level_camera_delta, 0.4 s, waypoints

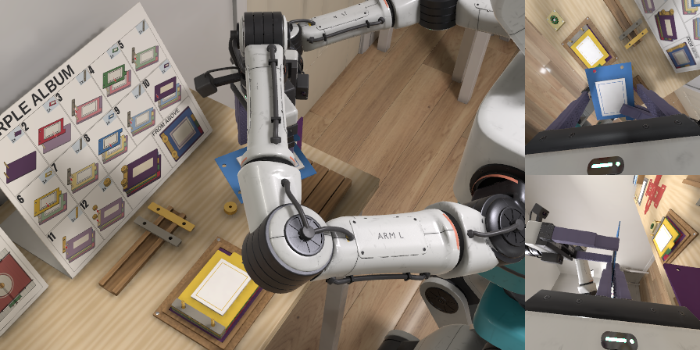R 30 889 790, -6 0 -100, 0 100 0, 5. L 2 881 747, 0 100 0, -45 0 89, 114. Base. Camera 1915, 0 77 63, 100 0 0

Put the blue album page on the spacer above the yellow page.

R500500500500500500495 L500500499502500500481 B500500500
